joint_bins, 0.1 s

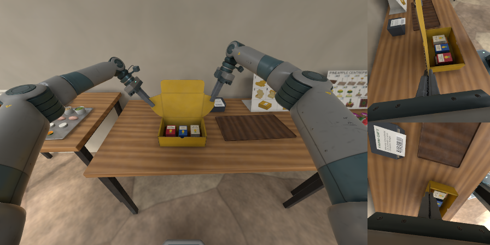R joints 98 20 -87 43 -71 95 -73, 788 -167 210, -6 31 -95, -99 -17 1, 2. L joints 95 32 -92 55 125 -79 -68, 779 187 179, 0 -57 -82, -100 -2 1, 2. Torso joints 609. Base. Head 0 39. Camera 143 0 564, 77 0 -64, 0 -100 0

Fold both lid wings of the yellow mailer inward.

128 129 128 130 128 127 130 6 128 128 127 129 128 129 129 6 128 128 128 128 128 128
